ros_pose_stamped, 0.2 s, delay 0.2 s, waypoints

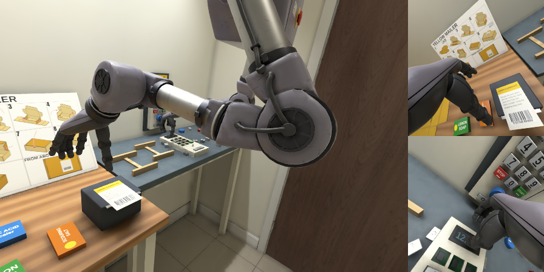R 481 -346 45, 0 0 -100, 98 -19 0, 42, tips 15 16 124, 23 73 125, 5 74 125, -11 40 66, -27 37 60. L 261 299 188, 0 0 -100, -100 0 0, 96, tips 15 12 123, 26 -105 124, 5 -106 125, -16 -106 122, -40 -102 103. Base. Camera -161 618 443, 38 -87 -32, -89 -43 13
right_pose: {position: {x: 0.4807, y: -0.3465, z: 0.0449}, orientation: {x: -0.773, y: -0.635, z: 0.003, w: 0.000}}
right_gripper: {position: 0.0424}
right_thumb: {thumb_x: 0.0145, thumb_y: 0.0162, thumb_z: 0.1242}
right_index: {index_x: 0.0229, index_y: 0.0733, index_z: 0.1248}
right_middle: {middle_x: 0.0050, middle_y: 0.0739, middle_z: 0.1250}
right_ring: {ring_x: -0.0113, ring_y: 0.0402, ring_z: 0.0657}
right_little: {little_x: -0.0270, little_y: 0.0374, little_z: 0.0595}
left_pose: {position: {x: 0.2613, y: 0.2987, z: 0.1876}, orientation: {x: -0.707, y: 0.707, z: -0.001, w: 0.000}}
left_gripper: {position: 0.0960}
left_thumb: {thumb_x: 0.0150, thumb_y: 0.0120, thumb_z: 0.1231}
left_index: {index_x: 0.0259, index_y: -0.1054, index_z: 0.1244}
left_middle: {middle_x: 0.0050, middle_y: -0.1062, middle_z: 0.1253}
left_ring: {ring_x: -0.0161, ring_y: -0.1063, ring_z: 0.1217}
left_little: {little_x: -0.0397, little_y: -0.1020, little_z: 0.1032}
base: {forward: 0.0000, left: 0.0000, turn_left: 0.000}

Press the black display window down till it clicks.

right_pose: {position: {x: 0.4751, y: -0.3450, z: 0.0360}, orientation: {x: -0.773, y: -0.634, z: 0.001, w: -0.002}}
right_gripper: {position: 0.0348}
right_thumb: {thumb_x: 0.0154, thumb_y: 0.0240, thumb_z: 0.1240}
right_index: {index_x: 0.0230, index_y: 0.0733, index_z: 0.1248}
right_middle: {middle_x: 0.0050, middle_y: 0.0739, middle_z: 0.1251}
right_ring: {ring_x: -0.0115, ring_y: 0.0397, ring_z: 0.0653}
right_little: {little_x: -0.0271, little_y: 0.0373, little_z: 0.0593}
left_pose: {position: {x: 0.2600, y: 0.2999, z: 0.1880}, orientation: {x: -0.707, y: 0.707, z: 0.000, w: 0.000}}
base: {forward: -0.0003, left: -0.0001, turn_left: 0.001}
